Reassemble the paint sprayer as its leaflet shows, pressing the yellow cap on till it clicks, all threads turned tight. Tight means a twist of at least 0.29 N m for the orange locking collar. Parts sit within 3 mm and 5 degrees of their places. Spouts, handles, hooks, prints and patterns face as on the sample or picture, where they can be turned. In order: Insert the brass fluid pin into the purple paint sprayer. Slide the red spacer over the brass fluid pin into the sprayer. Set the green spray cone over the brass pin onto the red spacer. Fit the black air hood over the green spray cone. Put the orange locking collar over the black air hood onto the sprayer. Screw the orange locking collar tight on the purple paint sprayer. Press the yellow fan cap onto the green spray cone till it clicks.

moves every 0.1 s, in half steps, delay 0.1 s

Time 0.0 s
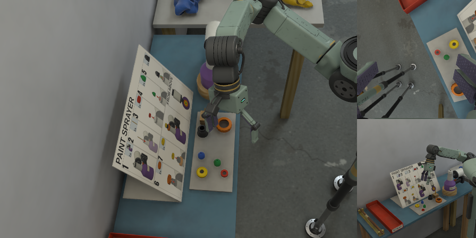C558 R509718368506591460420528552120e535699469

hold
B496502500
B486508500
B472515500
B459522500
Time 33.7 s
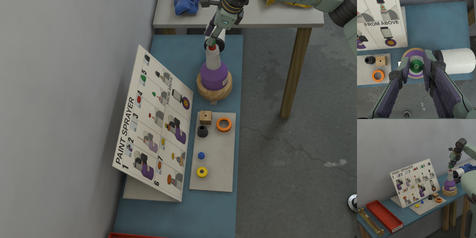C558 R498719458459591508519500598022e603706464

R500510500
R500510500
R502510500
R502510500
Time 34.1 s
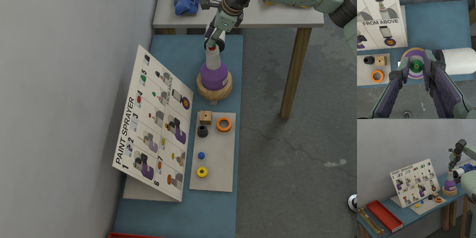C558 R498721458458591508519500598022e603707465

R500510500
R500510500
R500508500
hold
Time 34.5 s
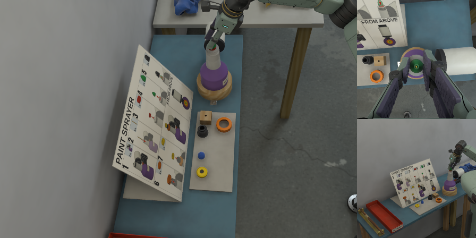C558 R499723458458591508519500598022e604708465

hold
R500502500500500500511
R500500500
hold
hold
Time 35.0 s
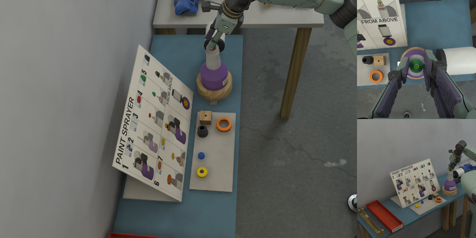C558 R499723458458591508519500598028e604708465

hold
hold
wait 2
R500476500500500500517
R500452498500502500500
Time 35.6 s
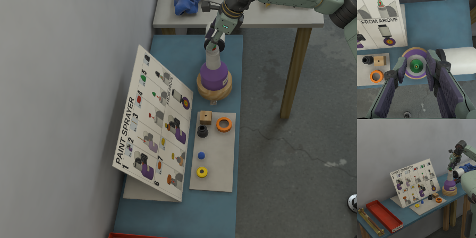C558 R499722458458591508519500598034e604708465

R498426490502508502500
R493418480506516506500
R488436458508524510500
R484468437510530512500
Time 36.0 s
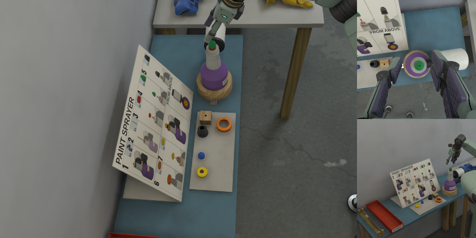C558 R498709456457590512525499597051e601699462

R481504425512534512500
R479530419514536511500e469476481
R479546423513536514500e461486481
R481554427513536514500
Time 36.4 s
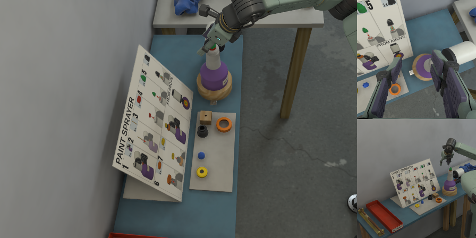C558 R494709440455583533550493586051e597692458

R484560433513536514500
R486564434513536514500
R486568436513536514500
R486568440512536512500
